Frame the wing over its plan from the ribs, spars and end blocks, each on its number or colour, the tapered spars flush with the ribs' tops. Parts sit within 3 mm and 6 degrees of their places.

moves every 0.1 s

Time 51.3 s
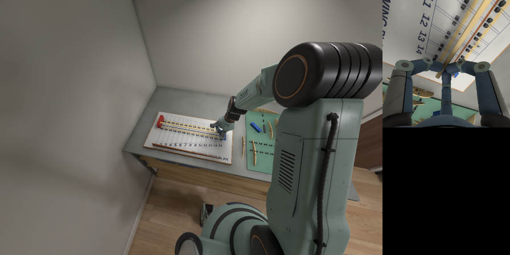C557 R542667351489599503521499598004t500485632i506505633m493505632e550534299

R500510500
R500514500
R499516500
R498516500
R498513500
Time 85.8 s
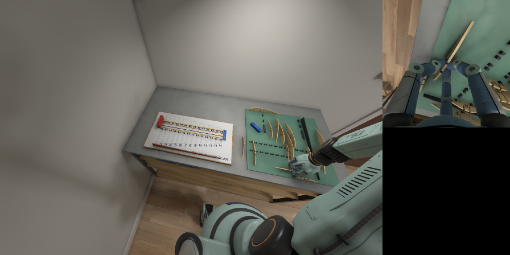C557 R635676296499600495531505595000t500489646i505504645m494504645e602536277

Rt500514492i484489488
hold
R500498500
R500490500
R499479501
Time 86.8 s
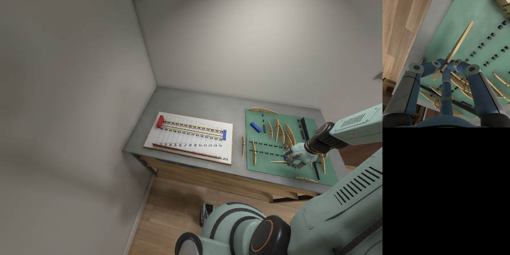C557 R619660305501600495509505599000t500489646i505504645m494504645e587524275

R445498531500476501500
R445500531500476501500
R443500532500476501500
R444501531500476500500
R444501531500476500500
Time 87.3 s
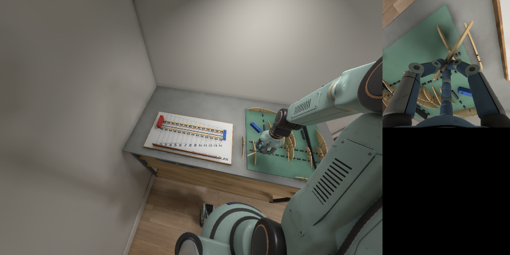C557 R589660322504600495464506593000t500489646i505504645m494504645e571523283

R444501531501476501500
R444500531501476502500
R445500531500476501500
R444501532500476501500
R444501532500476501500
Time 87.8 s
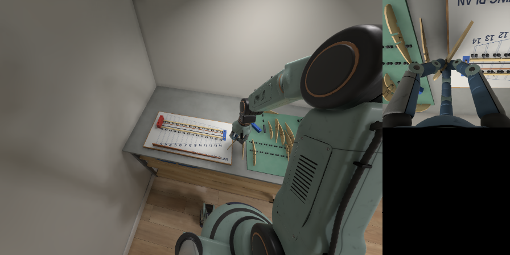C557 R559660339505600496427506568000t500489646i505504645m494504645e555526291

R444500531500477501500
R444500531501476501500
R445501531501476501500
R449505529500478501500
R456509525500481501500
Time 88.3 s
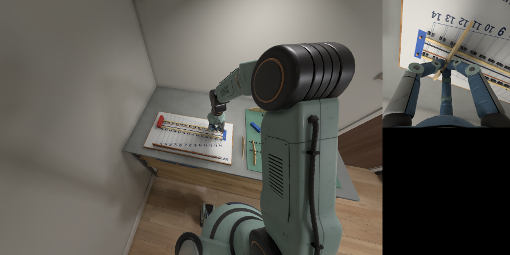C557 R530661356506600498405506530000t500489646i505504645m494504645e539534298

R470513516501487501500
R486515508501494500500
R495511503
R499505501500499501500
R500501500
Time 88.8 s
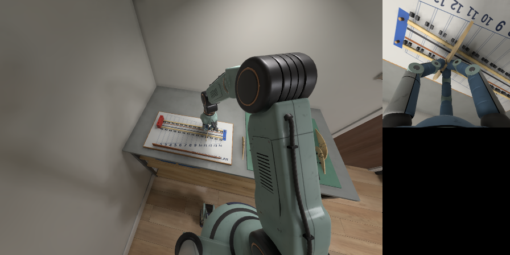C557 R524666360505600499402505521000t500489646i505504645m494504645e534540303

hold
R500500500
hold
R500501500
R500507500
R500513501500499499500
R500513501
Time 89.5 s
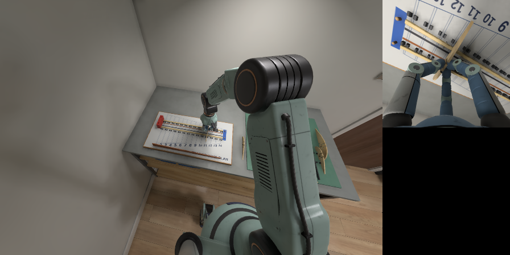C557 R524669360506600499402506521000t500489646i505504645m494504645e534542304

R500510500
R500508500
R500507500
R500506500
R500504500
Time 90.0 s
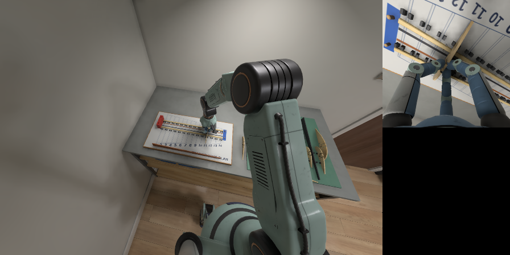C557 R524674360506600499402506520000t500489646i505504645m494504645e533545306

R500502500
hold
hold
Rt500507497i492494495m509495495
Rt500500501i499500500m501500500
Rt500498500i502501500m498501500
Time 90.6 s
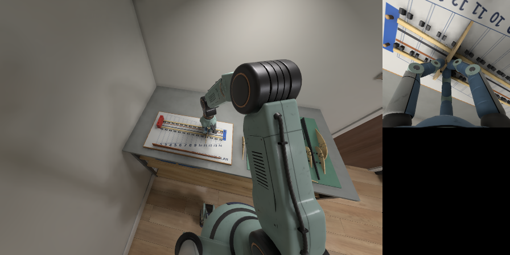C557 R523674360506600499402506520003t500488647i506505646m493505646e533545306

Rt500496499i503502499m496502499
Rt500495499i507503500m495503500
Rt500495500m494503501
Rt500498500i506502501
hold
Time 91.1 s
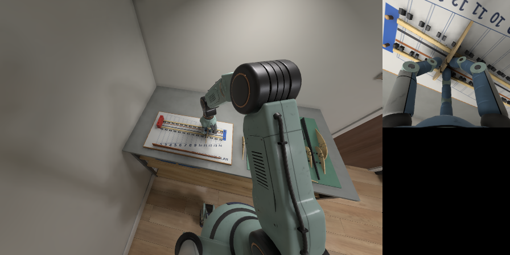C557 R524674360506600499402506520016t500482646i513508646m488508646e533545307

Rm497501501
Rm497501501
Rm496501501
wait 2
R500490500m496501501
R501479500m496501502
R506472497m499500500
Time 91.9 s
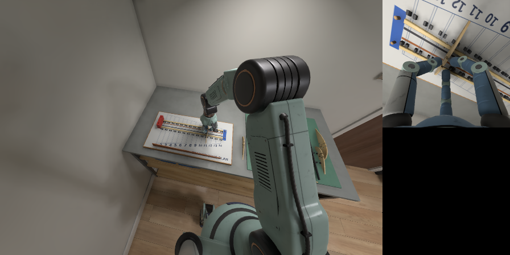C557 R524668360506600499402506520019t500483646i514508646m483509647e534542304

R514471494t500499500i501501500
R532479487
R549490481m501500500
R558497478500501500500
R560499477
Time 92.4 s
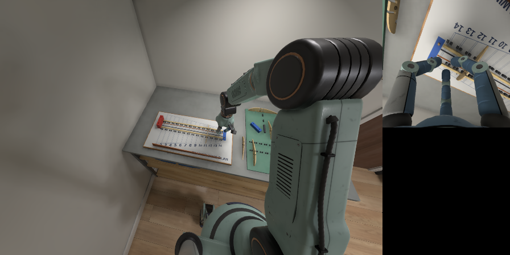C557 R543661352506600500402506521020t500482646i515509646m484509647e545531297

R560500476
R559501476
R554505478
R547510482499501500500
R531515488
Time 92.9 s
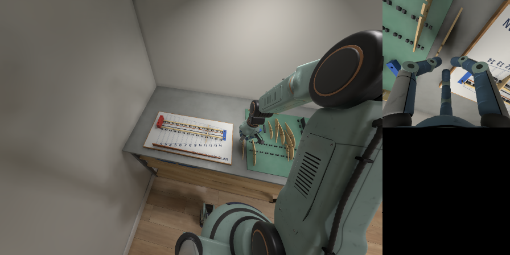C557 R575664339505600499403505522020t500482646i515509646m485509647e561528292

R516518494
R505512498
hold
hold
R500508500
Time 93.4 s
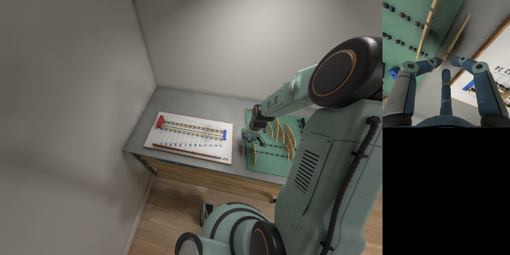C557 R578668338505600499403505522020t500482646i515509646m485509647e564531295

R500516500
R500518500
R499516500501500500500
R499514500
R500512500
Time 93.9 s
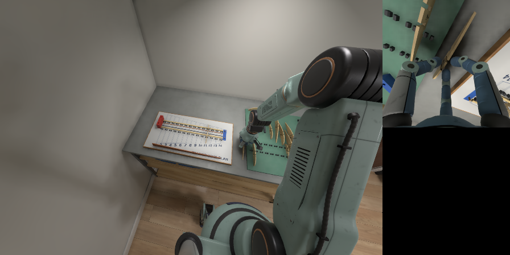C557 R577677338505600499403505522020t500482646i515509646m485509647e565536299

R500507500
hold
hold
Rt500504500i496497500m504498500
hold
Rt500504500i496497500m505498500
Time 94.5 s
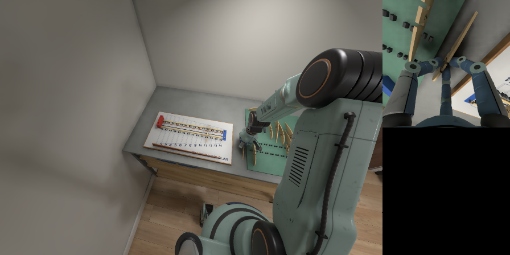C557 R577678338505600500403505522013t500485646i512507647m488507647e565537300

Rt500504500i496497500m505498500
Rt500504500i496498500m505497500
Rt500504500i495498500m505497500
Rt500501500i499500499m501499499
Rt500505497i493495495m507495495
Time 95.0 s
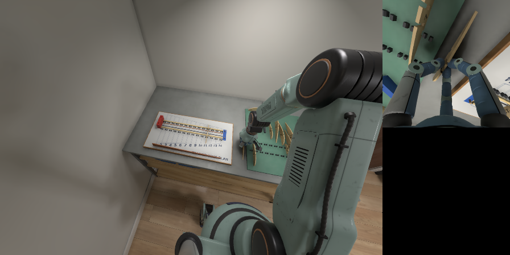C557 R577678338505600500403505522005t500488647i508506647m492505647e565537300

Rt500511494i488491491m513491490
Rt500515491i483489488m517489487
Rt500514492
Rm516490489
hold
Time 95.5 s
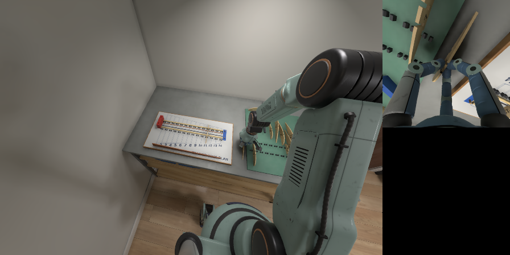C557 R577678338505600500403505522000t500489646i506504645m495504645e565537300

hold
R500489500
R500477500
R499468500
R495465502
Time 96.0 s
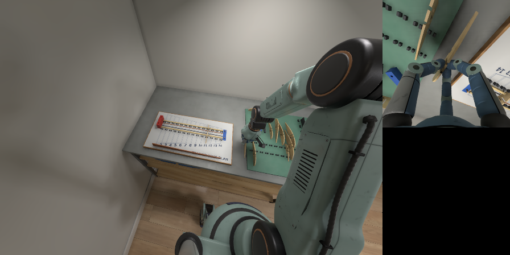C557 R577667338505600500403505522000t500489646i506504645m495504645e563532295

R476470509
R456478516
R443489521
R437497523
R435500523
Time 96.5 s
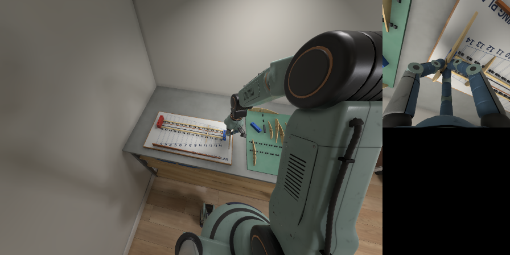C557 R550659348506600499403506522000t500489646i506504645m495504645e550528293

R435500523
R435501523
R437501523
R441504522
R447508519
